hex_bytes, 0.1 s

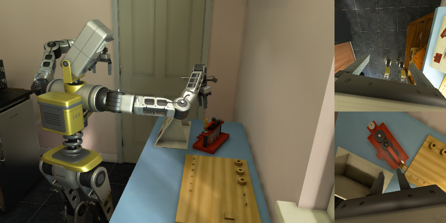R 214 504 1461, 16 98 10, 53 0 -85, 35. L -414 399 1762, 0 100 0, 92 0 -39, 110. Base. Camera 1626, 1 35 94, 100 -3 0

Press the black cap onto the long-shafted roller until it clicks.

done
